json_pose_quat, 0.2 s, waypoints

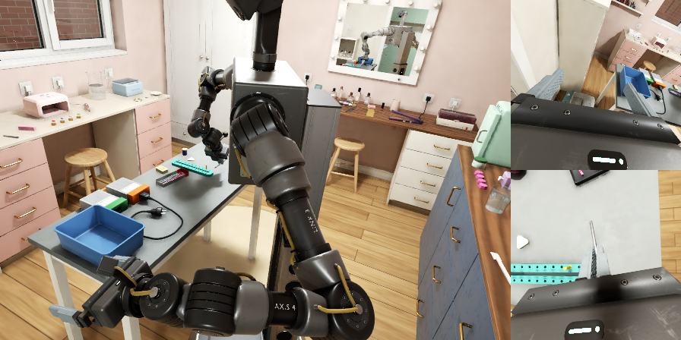R 169 -572 72, -19 -53 -83, -94 34 1, 5. L 393 456 314, 85 -43 -31, -42 -90 9, 110. Base. Camera 139 906 811, -9 -88 -46, -99 6 8
{"right": {"position": [0.169, -0.572, 0.072], "rotation": [0.243, 0.552, -0.780, 0.168], "gripper": 0.005}, "left": {"position": [0.393, 0.456, 0.314], "rotation": [0.161, 0.795, -0.150, 0.565], "gripper": 0.110}, "base": [0.000, 0.000, 0.000]}

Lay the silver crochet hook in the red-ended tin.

{"right": {"position": [0.191, -0.581, 0.074], "rotation": [0.207, 0.622, -0.735, 0.174], "gripper": 0.000}, "left": {"position": [0.393, 0.456, 0.315], "rotation": [0.161, 0.795, -0.150, 0.566]}}
